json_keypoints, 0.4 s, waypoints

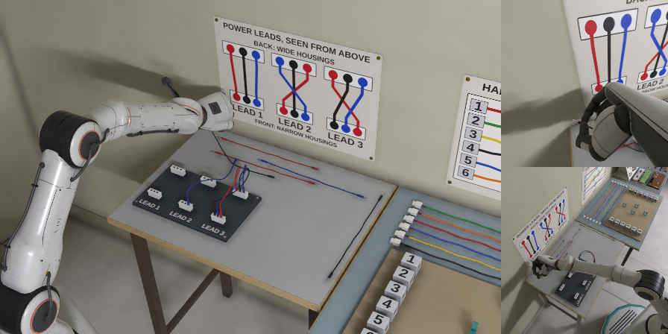R 790 399 876, 11 68 -72, 99 -14 2, 0, tips 25 54 154, 27 74 157, 9 64 89, -15 61 79, -31 59 72. Base. Camera -66 -1007 2030, 45 62 -64, 78 -62 -6
{"arm": {"points": [776.3, 317.2, 963.3, 780.0, 400.2, 876.2, 799.8, 397.4, 876.6], "thumb": [24.7, 54.4, 154.4], "index": [27.1, 74.2, 156.5], "middle": [9.5, 64.2, 89.2], "ring": [-14.6, 60.9, 79.4], "little": [-31.0, 59.4, 72.3]}, "base": [0.0, 0.0, 0.000]}

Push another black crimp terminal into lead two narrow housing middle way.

{"arm": {"points": [788.9, 301.2, 1012.8, 801.1, 390.4, 932.8, 820.5, 385.6, 932.9], "thumb": [25.7, 64.4, 149.4], "index": [28.1, 66.2, 151.5], "middle": [9.5, 64.3, 89.3], "ring": [-15.0, 61.4, 78.9], "little": [-30.3, 59.3, 72.4]}}
